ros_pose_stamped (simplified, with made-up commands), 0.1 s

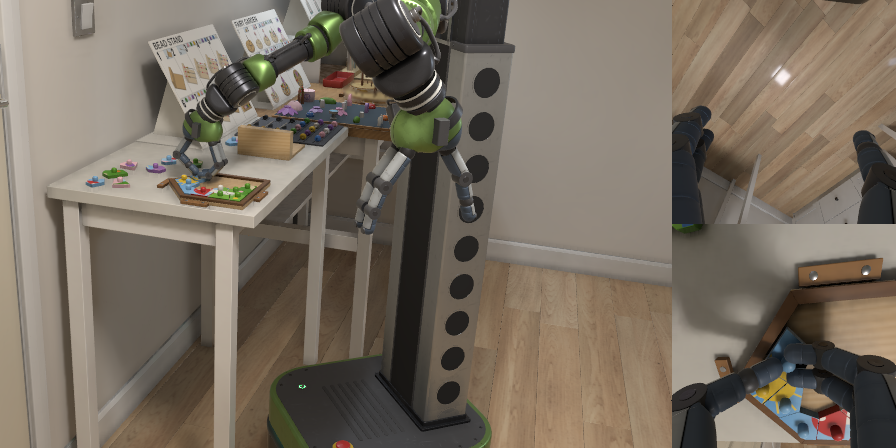R 406 -193 19, 6 -4 -100, -80 60 -8, 2, tips 0 -10 129, 12 9 131, -12 9 131. L 341 703 241, 0 0 -100, -100 0 0, 126, tips 0 75 145, 12 -74 147, -12 -74 147. Base. Camera 831 1563 589, -38 -86 -35, -92 38 6
right_pose: {position: {x: 0.4061, y: -0.1928, z: 0.0188}, orientation: {x: -0.448, y: 0.893, z: -0.033, w: 0.017}}
right_gripper: {position: 0.0015}
right_thumb: {thumb_x: 0.0000, thumb_y: -0.0098, thumb_z: 0.1295}
right_index: {index_x: 0.0115, index_y: 0.0088, index_z: 0.1308}
right_middle: {middle_x: -0.0115, middle_y: 0.0087, middle_z: 0.1308}
left_pose: {position: {x: 0.3411, y: 0.7032, z: 0.2412}, orientation: {x: 0.707, y: -0.707, z: 0.000, w: 0.001}}
left_gripper: {position: 0.1261}
left_thumb: {thumb_x: 0.0000, thumb_y: 0.0752, thumb_z: 0.1454}
left_index: {index_x: 0.0115, index_y: -0.0741, index_z: 0.1465}
left_middle: {middle_x: -0.0115, middle_y: -0.0741, middle_z: 0.1465}
base: {forward: 0.0000, left: 0.0000, turn_left: 0.000}

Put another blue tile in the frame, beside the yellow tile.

right_pose: {position: {x: 0.4074, y: -0.1939, z: 0.0165}, orientation: {x: -0.448, y: 0.893, z: -0.033, w: 0.017}}
right_gripper: {position: 0.0000}
right_thumb: {thumb_x: 0.0000, thumb_y: -0.0083, thumb_z: 0.1294}
right_index: {index_x: 0.0115, index_y: 0.0077, index_z: 0.1303}
right_middle: {middle_x: -0.0115, middle_y: 0.0075, middle_z: 0.1302}
left_pose: {position: {x: 0.3410, y: 0.7031, z: 0.2412}, orientation: {x: 0.707, y: -0.707, z: 0.000, w: 0.001}}
